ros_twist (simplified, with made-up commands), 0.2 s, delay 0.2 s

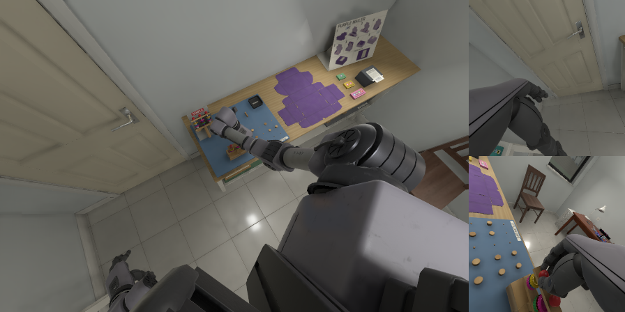R 338 -412 984, 0 0 -100, -99 -10 0, 10, tips 15 34 124, 22 60 125, 5 59 124, -12 43 56, -28 40 51. L 390 290 1165, 0 0 -100, -100 0 0, 96, tips 15 12 123, 26 -105 124, 5 -106 125, -16 -106 122, -40 -102 103. Base. Camera 187 -45 1861, 16 -27 -95, -86 -51 0

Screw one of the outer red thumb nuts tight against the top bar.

right_twist: {linear: {x: 0.001, y: 0.000, z: 0.003}, angular: {x: 0.00, y: 0.00, z: 0.17}}
right_gripper: {position: 0.012}
right_thumb: {thumb_x: -0.005, thumb_y: -0.029, thumb_z: 0.005}
right_index: {index_x: 0.000, index_y: 0.022, index_z: 0.001}
right_middle: {middle_x: 0.000, middle_y: 0.011, middle_z: 0.000}
right_ring: {ring_x: 0.000, ring_y: 0.000, ring_z: 0.000}
right_little: {little_x: 0.000, little_y: 0.000, little_z: 0.000}
left_twist: {linear: {x: 0.000, y: 0.000, z: 0.000}, angular: {x: 0.00, y: 0.00, z: 0.00}}
left_gripper: {position: 0.096}
left_thumb: {thumb_x: 0.000, thumb_y: 0.000, thumb_z: 0.000}
left_index: {index_x: 0.000, index_y: 0.000, index_z: 0.000}
left_middle: {middle_x: 0.000, middle_y: 0.000, middle_z: 0.000}
left_ring: {ring_x: 0.000, ring_y: 0.000, ring_z: 0.000}
left_little: {little_x: 0.000, little_y: 0.000, little_z: 0.000}
cmd_vel: {linear: {x: 0.000, y: 0.000}, angular: {z: 0.00}}
